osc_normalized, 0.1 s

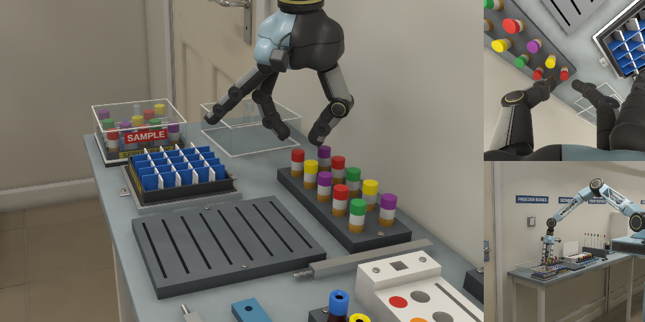R 810 115 93, 10 9 -99, -67 74 0, 28, tips 0 -27 176, 30 125 157, 0 24 178, -30 125 156. Camera 439 -536 370, 36 84 -41, 92 -39 1

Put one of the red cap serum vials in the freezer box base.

[0.001, 0.000, -0.016, 0.000, 0.000, 0.000, 0.63, 0.000, 0.000, 0.000, 0.000, 0.000, 0.000, 0.000, 0.000, 0.000, 0.000, 0.000, 0.000]
